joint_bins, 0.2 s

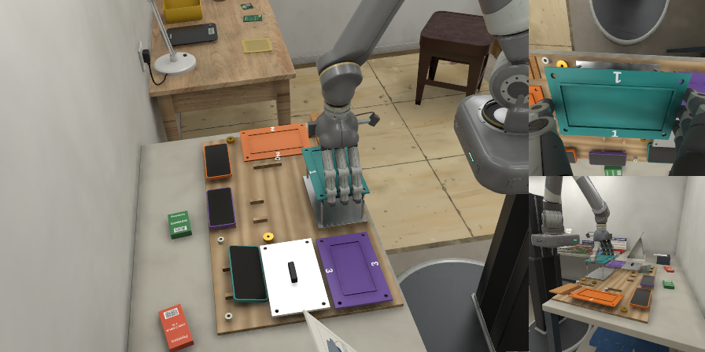R joints 26 20 31 130 -31 38 -87, 464 15 116, 3 -1 -100, -15 99 -1, 152, tips 0 -111 164, 30 108 166, 0 108 166, -30 108 166. Torso joints 812. Base. Camera 560 1025 966, 6 -76 -65, -100 -2 -7

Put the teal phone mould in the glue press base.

126 129 126 129 126 125 132 255 128 128 128 128 128 128 128 128 128 128 128 128 128 128 128 128
